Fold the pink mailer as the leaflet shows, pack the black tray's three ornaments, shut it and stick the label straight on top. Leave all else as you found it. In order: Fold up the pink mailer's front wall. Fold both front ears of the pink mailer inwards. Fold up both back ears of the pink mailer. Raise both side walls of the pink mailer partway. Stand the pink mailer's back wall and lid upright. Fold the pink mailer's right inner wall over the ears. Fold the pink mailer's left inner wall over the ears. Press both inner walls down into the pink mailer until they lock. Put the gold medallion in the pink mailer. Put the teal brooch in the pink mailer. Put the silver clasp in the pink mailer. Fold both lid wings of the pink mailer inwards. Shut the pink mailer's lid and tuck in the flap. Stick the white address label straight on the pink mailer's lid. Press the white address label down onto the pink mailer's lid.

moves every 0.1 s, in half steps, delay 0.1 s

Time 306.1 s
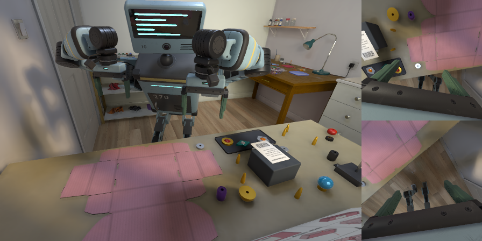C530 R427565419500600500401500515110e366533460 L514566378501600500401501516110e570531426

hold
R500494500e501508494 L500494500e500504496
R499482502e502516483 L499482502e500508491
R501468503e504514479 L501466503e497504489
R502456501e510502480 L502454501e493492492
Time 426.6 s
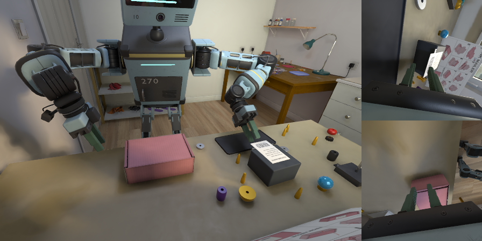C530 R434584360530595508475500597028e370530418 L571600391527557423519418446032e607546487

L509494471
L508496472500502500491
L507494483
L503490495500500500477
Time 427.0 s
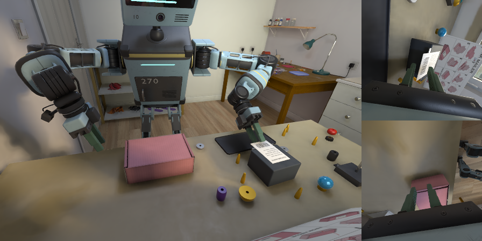C530 R434584360530595508475500597028e370530418 L573598385527558423519418446023e606546484

L501486498
L501484498500500500491
L501488498
L501498503
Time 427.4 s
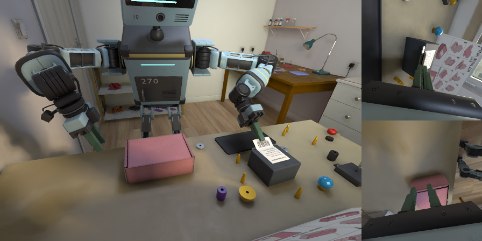C530 R434584360530595508475500597028e370530418 L573595384527557422519418446000e606545484

hold
L501498503
hold
hold
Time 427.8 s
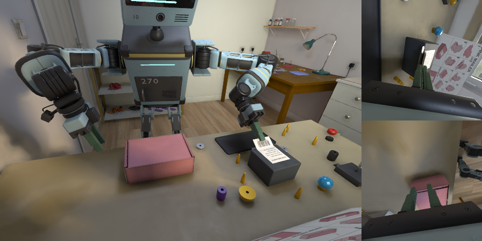C530 R434584360530595508475500597028e370530418 L573595384527557423518418446000e606545484

L498488508
L495474513
L495464518
L493458519
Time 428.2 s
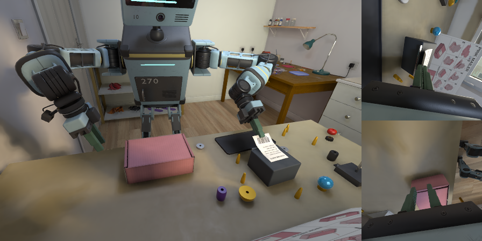C530 R434584360530595508475500597028e370530418 L572590387527558423519418446000e607544487

L492452520
L486448522
L465446520
L441450514e490480463
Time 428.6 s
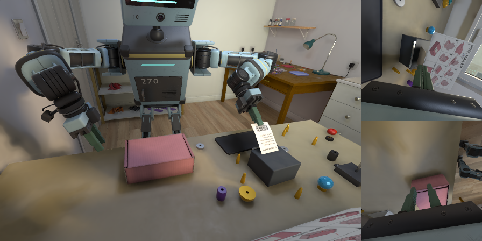C530 R434584360530595508475500597028e370530418 L569580391527558423519418446000e608542489

L411468501500502500500e477478427
L390486490
L379494485500504500500
L379494485
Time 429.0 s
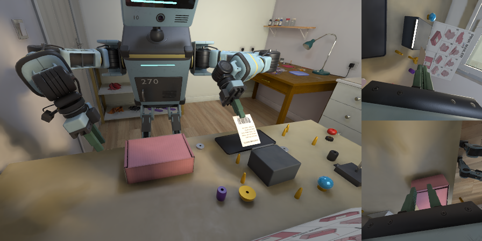C530 R434584360530595508475500597028e370530417 L546574390525557422518418446000e600538468

L381496486500502500500e423486388
L379496485500504500500
L380498483
L379502485502504501500
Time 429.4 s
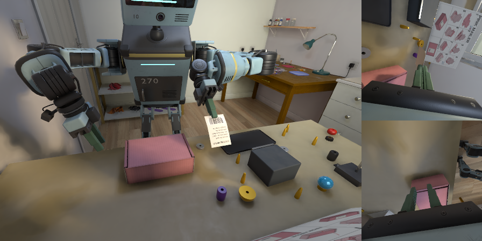C530 R434584360530595508475500597028e370530418 L520573386524557422517418445000e582536445

L379504482e396496423
L380508483500504500500e389474436
L380510483e388476446
L382510484500504500500e386470459
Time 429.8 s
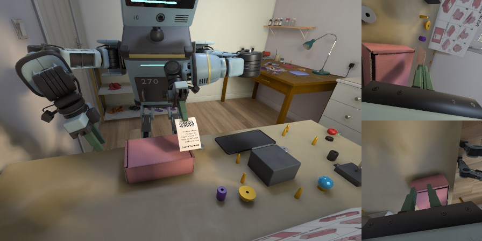C530 R434584360530595508475500597028e370530417 L493574382522557421516418445000e557533430

L391514484e394480470
L405510484e407496479
L431508489500502500500
L455502495
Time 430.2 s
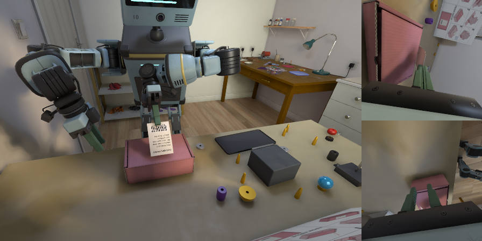C530 R433584360530595508475500597028e370530417 L473577379521557421514418444000e537531425

L479502498
hold
L501500498
L500500500500502500500
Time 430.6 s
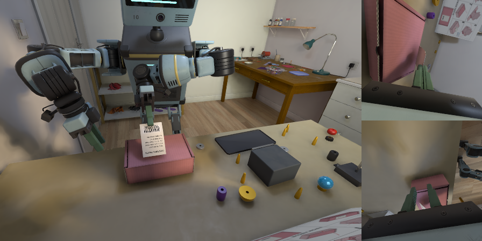C530 R434584360530595508475500597028e370530418 L470577379521557421514418444000e534531425

R502500501 L500502500
R514500503 L500512500
R532500508 L499522502
R554500513 L500526504
